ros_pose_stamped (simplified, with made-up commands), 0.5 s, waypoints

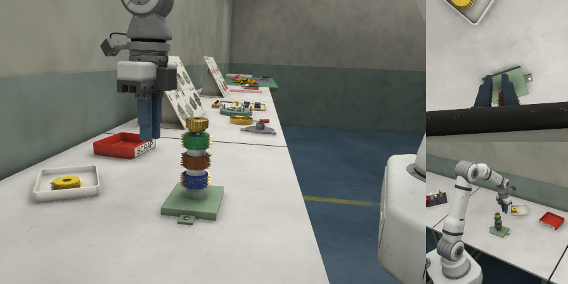R 548 173 124, -1 0 -100, 8 -100 0, 14. Camera 196 607 254, 45 -86 -25, -88 -47 4
pose: {position: {x: 0.5476, y: 0.1726, z: 0.1237}, orientation: {x: 0.999, y: 0.039, z: -0.005, w: 0.000}}
gripper: {position: 0.0143}

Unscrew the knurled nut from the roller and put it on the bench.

pose: {position: {x: 0.5451, y: 0.1720, z: 0.1346}, orientation: {x: 1.000, y: 0.012, z: -0.001, w: -0.001}}
gripper: {position: 0.0400}
